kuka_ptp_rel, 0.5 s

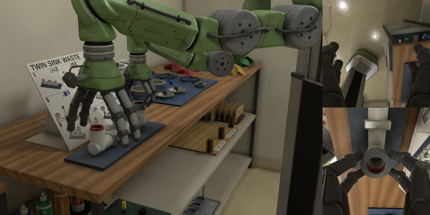R joints 6 -7 47 78 108 161 141, 481 -243 100, 0 0 -100, 78 -63 0, 42, tips 19 -29 146, 18 29 146, -18 28 146, -18 -29 146. L joints 7 49 28 32 127 139 -111, 679 269 212, 0 0 -100, 62 -78 0, 126, tips 18 74 147, 18 -74 147, -18 -74 147, -18 74 147. Torso joints 731. Base. Camera 774 990 492, -28 -91 -31, -96 29 0

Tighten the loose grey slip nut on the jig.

R: PTP_REL {A1 -0.04, A2 -3.10, A3 6.16, A4 -4.77, A5 5.44, A6 -6.02, A7 -29.21}
R: GRIP(55.2)
R: SET_thumb({thumb_x -0.3, thumb_y -6.6, thumb_z 0.1})
R: SET_index({index_x 0.0, index_y 6.3, index_z 0.1})
R: SET_middle({middle_x 0.0, middle_y 8.3, middle_z 0.1})
R: SET_ring({ring_x 0.0, ring_y -7.6, ring_z 0.2})
L: PTP_REL {A1 -0.02, A2 0.11, A3 -0.13, A4 -0.04, A5 0.05, A6 -0.08, A7 0.07}
